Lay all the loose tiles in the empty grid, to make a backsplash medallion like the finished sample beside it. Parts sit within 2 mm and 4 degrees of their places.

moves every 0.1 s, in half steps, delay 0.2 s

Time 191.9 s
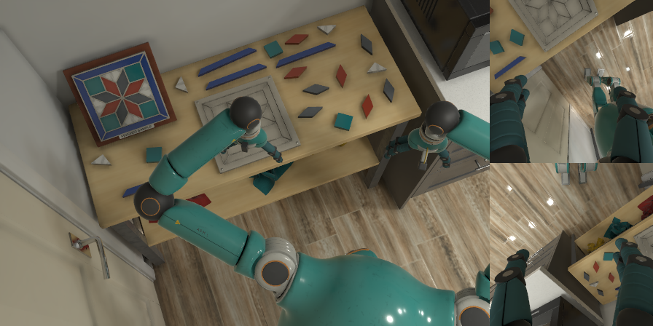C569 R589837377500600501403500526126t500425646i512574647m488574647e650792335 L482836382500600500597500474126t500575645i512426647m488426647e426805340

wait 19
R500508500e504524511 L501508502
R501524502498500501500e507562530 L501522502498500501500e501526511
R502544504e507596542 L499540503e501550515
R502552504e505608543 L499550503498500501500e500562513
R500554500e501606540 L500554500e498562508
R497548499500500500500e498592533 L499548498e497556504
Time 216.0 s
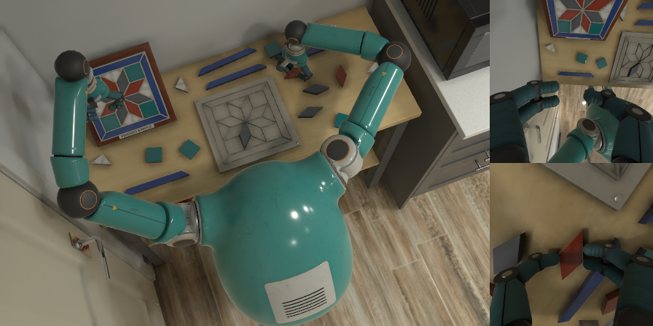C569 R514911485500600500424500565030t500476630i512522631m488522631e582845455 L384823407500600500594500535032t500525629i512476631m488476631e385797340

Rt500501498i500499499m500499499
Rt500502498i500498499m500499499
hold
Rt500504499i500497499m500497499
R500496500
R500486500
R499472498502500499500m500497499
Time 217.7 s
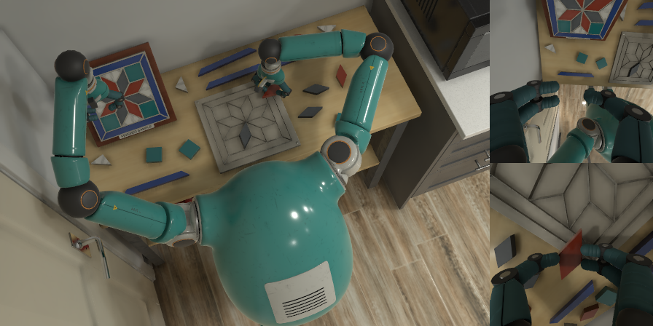C569 R491901459501600501413500549028t500475630i512520631m488520630e566840462 L384823407500600500594500535032t500525629i512476631m488476631e385797340

R461512453498490501500
R477508474
R489504488500498500500
hold
hold
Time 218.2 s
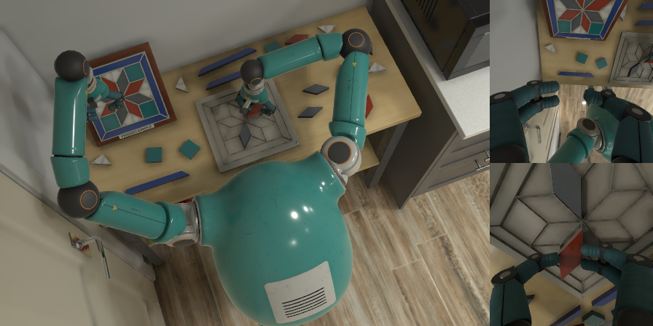C569 R482903448500600500410500543028t500475630i512520631m488520630e554840464 L384823407500600500594500535032t500525629i512476631m488476631e385797340

R500500500
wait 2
R500514500
R498524501
R498524501
R499514503
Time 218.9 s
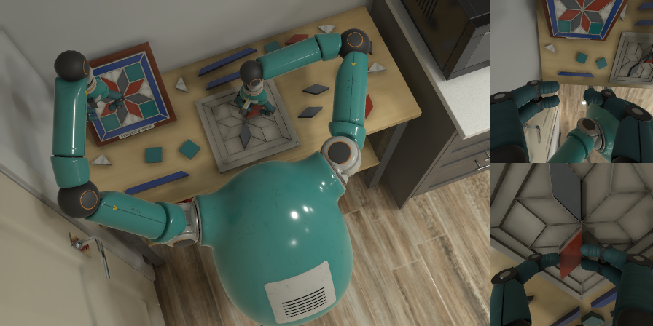C569 R482905448501600500409500542028t500475630i512520631m488520630e554842465 L384823407500600500594500535032t500525629i512476631m488476631e385797340

R500506500
hold
R500502500
hold
hold
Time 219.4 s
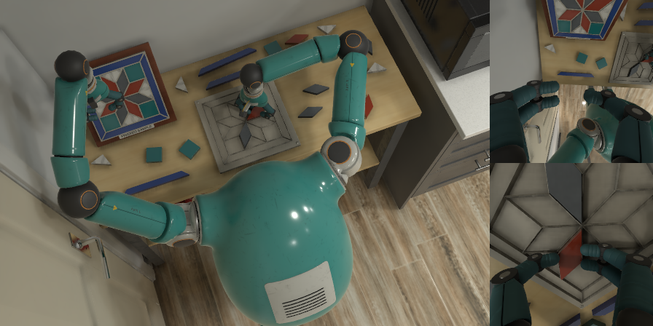C569 R482908448500600500409500542028t500475630i512520631m488520630e554843465 L384823407500600500594500535032t500525629i512476631m488476631e385797340

Rt500503498i500498499m500498500
Rt500501500i500499500m500499500
R502492504501502502500t500499500i500501500m500501500
R507484508t500498500i500502500m500503500
R514478522500508500500t500496500i500504500m500504500
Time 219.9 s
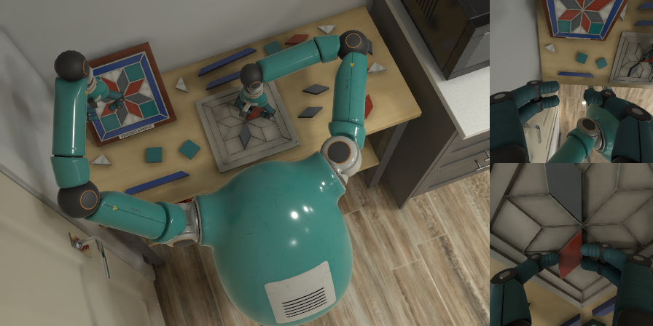C569 R482908448500600500410500543028t500475630i512520631m488520631e554843465 L384823407500600500594500535032t500525629i512476631m488476631e385797340

R527478540500516500500t500498500i500505500m500504500
R543484566500526500500t500500499m500503500
R556492586500534500500e561496483
R564498600500540500500e562496480
R569500606500542500500t500501500e553500480
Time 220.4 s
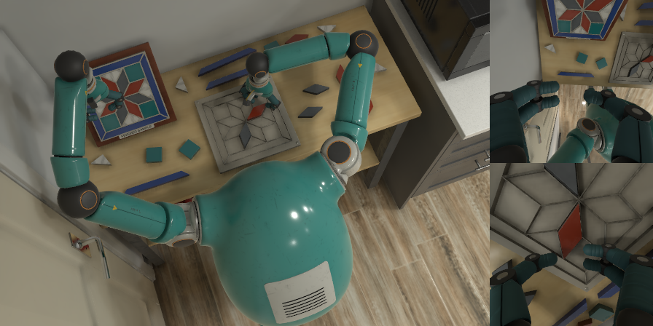C569 R489903459500600500417499556035t500472630i512525631m488524631e565841462 L384823407500600500594500535032t500525629i512476631m488476631e385797340

R571502609500542500500e543504483
R570502608500542500500e534504486
R566508601502540499500
R561516592502536499500
R547522574502528499500
